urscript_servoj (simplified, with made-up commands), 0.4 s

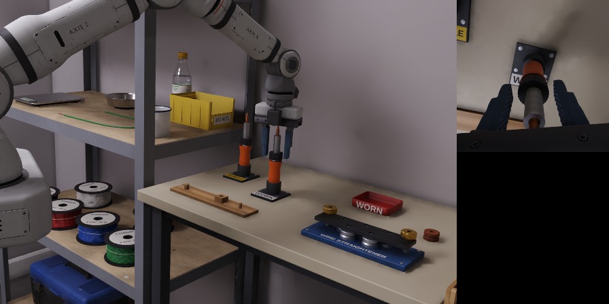R joints -6 55 66 0 58 147, 741 74 114, 0 0 -100, 63 -77 0, 46. Torso joints 581. Base. Camera 30 -1004 449, 45 85 -26, 89 -46 5
servoj([-0.1087, 0.9612, 1.1605, 0.0004, 1.0192, 2.5630])
rq_move(149)
set_torso([0.581])
set_base([0.000, 0.000, 0.0000])

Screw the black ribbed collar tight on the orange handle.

servoj([-0.1053, 0.9027, 1.1861, 0.0016, 1.0264, 2.5661])
rq_move(107)
